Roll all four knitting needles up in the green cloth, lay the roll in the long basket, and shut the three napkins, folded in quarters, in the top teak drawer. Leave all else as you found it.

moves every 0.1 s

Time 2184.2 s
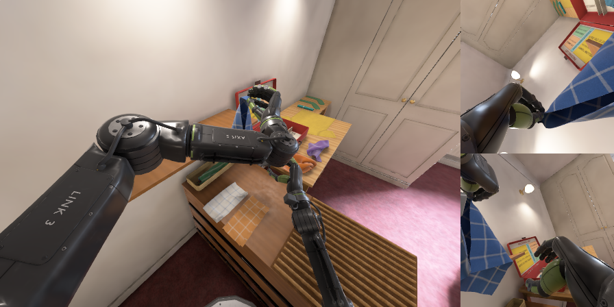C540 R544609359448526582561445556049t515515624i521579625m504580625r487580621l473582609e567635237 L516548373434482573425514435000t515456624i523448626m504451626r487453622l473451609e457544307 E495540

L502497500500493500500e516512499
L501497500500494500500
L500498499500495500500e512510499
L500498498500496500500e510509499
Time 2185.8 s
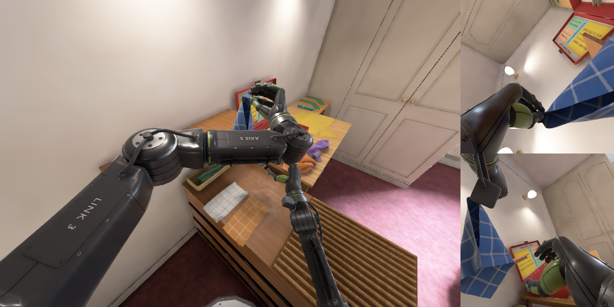C540 R542607360448520583559439552050t515514624i521579625m504580625r487580621l473582609e563635237 L517547373426483565433513427000t515456624i523448626m504451626r487453622l473451609e463550306 E495540

R492495501512498497500 L499495499
R492496502513498497500t500499500r500501500 L499495498
R492495501514498496500 L499495498
R491495501515498496500 L499495498
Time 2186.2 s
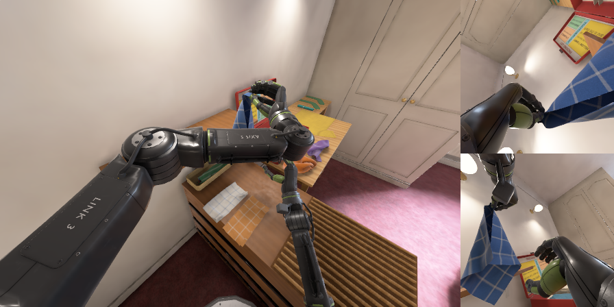C540 R539605361446507584555427541051t515514624i521580625m504580625r487581621l473583609e554636239 L517545372426483565433513427000t515456624i523448626m504451626r487453622l473451609e464549306 E495540

R490495502515498496500e488498514 L499495498
R490495502515498496500i500501500m500501500e495498516 L500495498
R491494502516498496500e500498518 L500495498
R490495502516497496500e503498520 L500496498
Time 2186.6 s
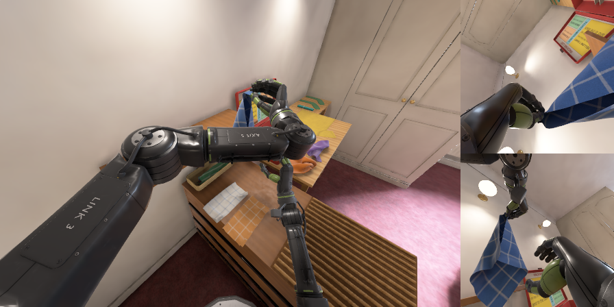C540 R536604362444493583549417526052t515514624i521580625m504580625r487581621l473583609e551636245 L517544372426483565433513427000t515456624i523448626m504451626r487453622l473451609e464549306 E495540

R490494502516497495500e504497522 L499495498
R490494502516498495500t500499500r500501500l500501500e506497524 L499495498
R490494502516498496500e509496525 L499495498
R491495502515497496500e511495527 L499495498
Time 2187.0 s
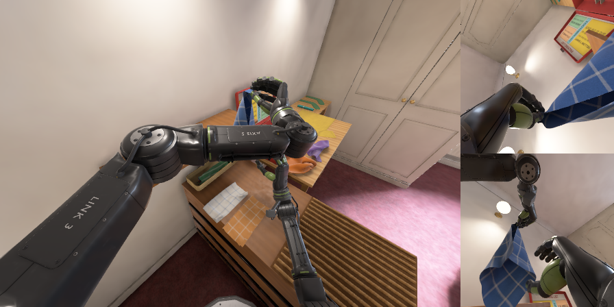C540 R531601363440475576542409504053t515513624i521580625m504581625r487581621l473583609e553634255 L517543372426483565433513427000t515456624i523448626m504451626r487453622l473451609e464548305 E495540

R491495502514497496500e512493527 L499495498
R491495502514498496500i500501500m500501500e512492527 L499495498
R492495502513498496500e512491527 L499496498
R493495502512498496500e510490525 L499496498
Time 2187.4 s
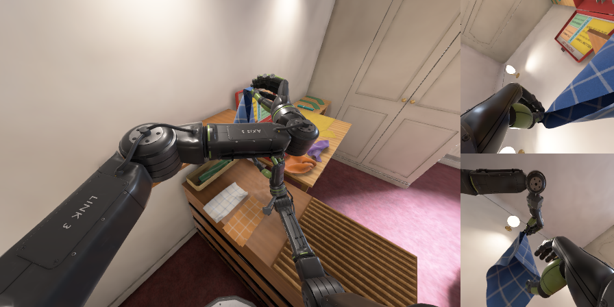C540 R528599364436465568538408488053t515513624i521581625m504581625r487582621l473584609e558631265 L518541372426483565433513427000t515456624i523448626m504451626r487453622l473451609e464547305 E495540

R493495502510498497500e505490523 L499496498
R494496502509499497500t500499500r500501500l500501500 L499497498
R495496501508499497500 L499497498
R495496500506499498500
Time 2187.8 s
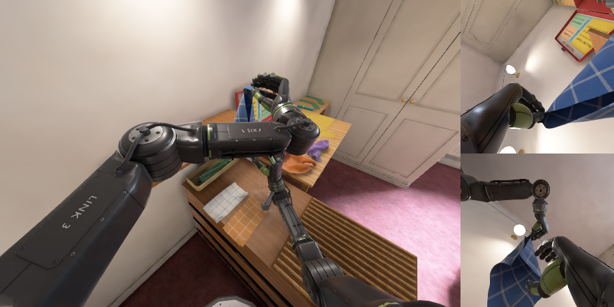C540 R525597365433457560534410474054t515512624i521581625m504581625r487582621l473585609e559627274 L518540372426483565433513427000t515456624i523448626m504451626r487453622l473451609e464546305 E495540

L499498498
hold
hold
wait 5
R496496499r500499500l500499500
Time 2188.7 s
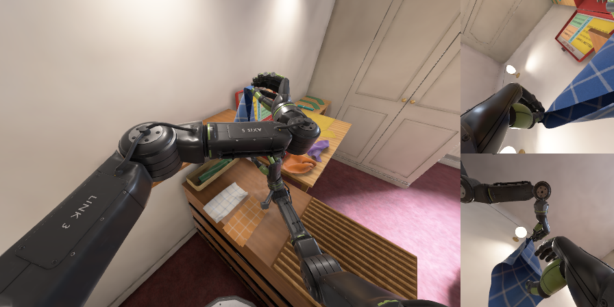C540 R524597365432456559533410472054t515512624i521581625m504581625r487582621l473585609e559627275 L518540371426483565433513427000t515456624i523448626m504451626r487453622l473451609e464546305 E495540

R493493499t500501500m500499500
R491491499
R491490499t500502500i500499500r500499500l500499500
R491490499t500501500
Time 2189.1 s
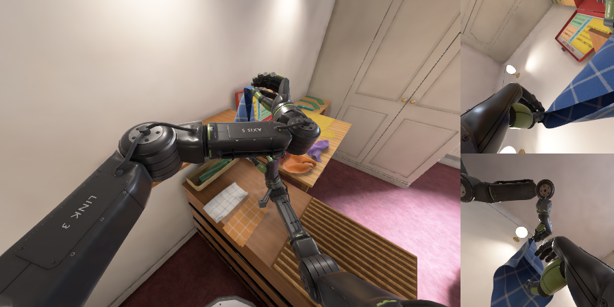C540 R521594365432456559533410472053t515513624i521581625m504581625r487581621l473583609e558627275 L518540371426483565433513427000t515456624i523448626m504451626r487453622l473451609e464546305 E495540

R493490499r500498500l500498500
R495491499t500502500i500499500m500499500
R496491499t500503500i500497500m500497500r500497500l499497500e503499503
R497490499t500502500i500499500m500499500
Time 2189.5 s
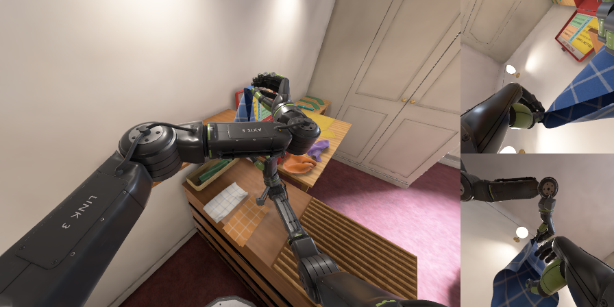C540 R519590366432456559533410472050t515515624i521579625m504579625r487579621l473581609e558627275 L518540371426483565433513427000t515456624i523448626m504451626r487453622l473451609e464546305 E495540

R497490499t500503500i500496500m500496500r500497500l500497500
R498490498t500502500i500499500m500499500
R498492498t500503500i500496500m500496500r500497500l500498500e504498503
R498494499i500499500m500499500e505498503
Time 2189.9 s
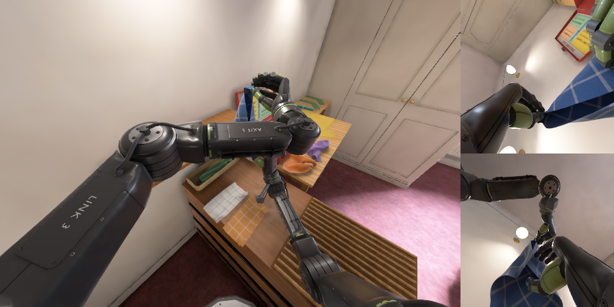C540 R519587366432456559533410472044t515518624i521576625m504576625r487576621l473578609e559627275 L518540371426483565433513427000t515456624i523448626m504451626r487453622l473451609e464546305 E495540

R498495499i500498500m500498500
Rt500501500
Rt500499500i500501500
Rt500502500i500499500r500498500l500497500
Rt500503500i500497500m500498500
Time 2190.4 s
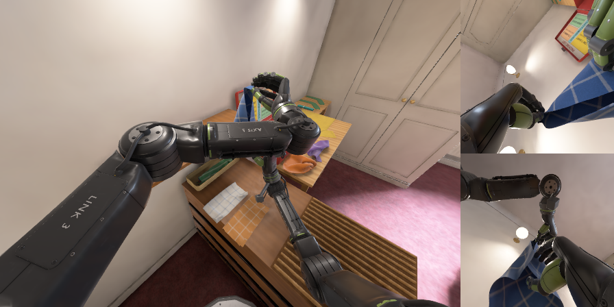C540 R518586366432456559533410472040t515519624i521575625m504574625r487574621l472576609e560627275 L518540371426483565433513427000t515456624i523448626m504451626r487453622l473451609e464546305 E495540

R498499499t500502500i500499500m500499500
Rt500502500i500498500m500498500
Ri499500500m500499500
Rt500503500i500496500m500497500r500497500l500498500
Rt500501500i500499500m500499500
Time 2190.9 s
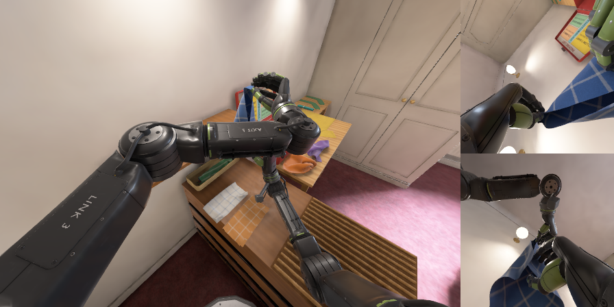C540 R518586366432456559533410472034t515523624i521571625m504571625r487571621l472573609e559627275 L518540371426483565433513427000t515456624i523448626m504451626r487453622l473451609e464546305 E495540

Rt500502500i500498500m500498500l500498500
R499499499i500501500m500499500
Rt500499500
Rt500501500i500499500r500495500l500495500
hold
R498499498
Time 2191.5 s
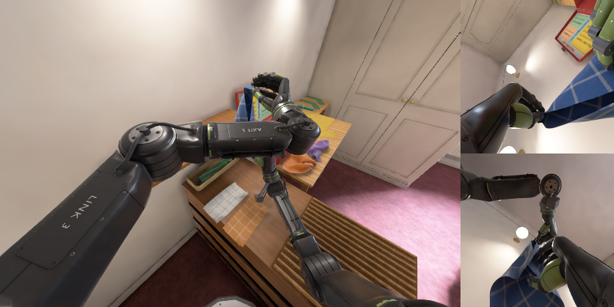C540 R518586366432456559533410472031t516524624i521570625m504570625r487566621l472568609e559627276 L518540371426483565433513427000t515456624i523448626m504451626r487453622l473451609e464546305 E495540

R498500498t500501500m500499500
Rl500499500
R499500499t500501500
Ri500499500m500499500r500499500l500499500
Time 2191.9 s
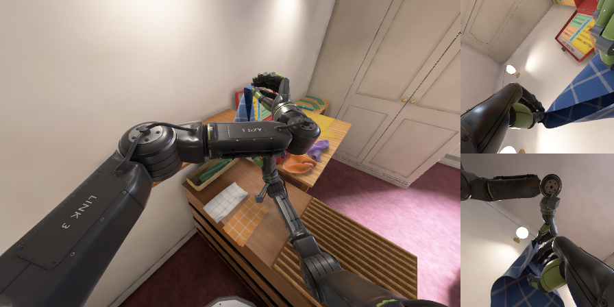C540 R518586366432456559533410472030t516525624i521570625m504569625r487565621l473567609e559627275 L518540371426483565433513427000t515456624i523448626m504451626r487453622l473451609e464546305 E495540

R499499499t499501500l500499500
Rt499501500
Rt500501500i500499500m500499500r500499500l500499500
R499499498t500501500
Rt500501500i500499500l500499500
R499500499t500501500m500499500r500499500l500499500
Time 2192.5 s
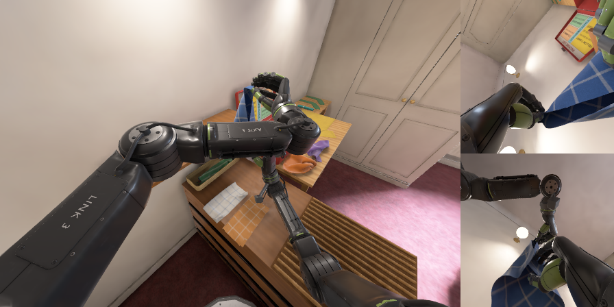C540 R518587366432456559533410472027t515526624i521568625m504568625r487564621l473566609e559627275 L518540371426483565433513427000t515456624i523448626m504451626r487453622l473451609e464546305 E495540

Rt500501500i500499500
Rt500501500l500499500
Rt500501500i500499500m500499500r500499500
Rt500501500l500499500
Rt500501500i500499500m500499500
Rt500501500r500499500l500499500
R498498498t500501500i500499500m500499500
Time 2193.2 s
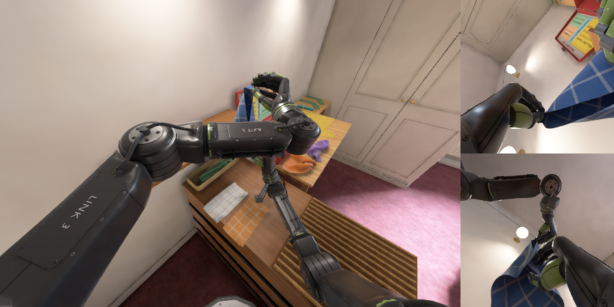C540 R518587366432456559533410472023t515528624i521566625m504566625r487561621l473563609e559627276 L518540371426483565433513427000t515456624i523448626m504451626r487453622l473451609e464546305 E495540

Rt500501500l500499500
Rt500501500i500499500m500499500r500499500
Rt500501500l500499500
Rt500501500i500499500m500499500
Rt500501500r500499500l500499500
Rt500501500i500499500m500499500
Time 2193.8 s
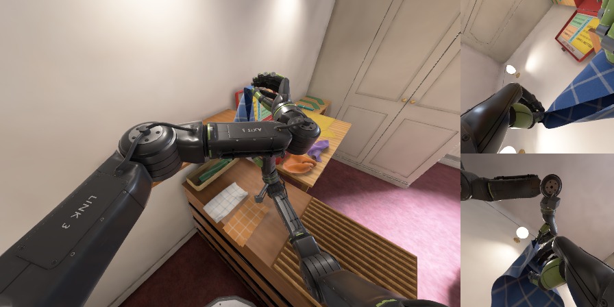C540 R518587366432456559533410472020t516530624i521565625m504564625r488560621l473562609e559627275 L518540371426483565433513427000t515456624i523448626m504451626r487453622l473451609e464546305 E495540

hold
Rt499501500i500499500m500499500r500499500l500499500
hold
Rt500501500m500499500
Rt500501500i500499500r500499500l500499500
Rm500499500
Rt500501500
Ri500499500m500499500r500499500l499499500
Rt500501500
Rm500499500l500499500
Rt500501500i500499500r500499500
Rm500499500l500499500
Rt500501500
Ri500499500m500499500r500499500l500499500
Rt500501500
Rm500499500l500499500
Rt500501500i500499500r500499500
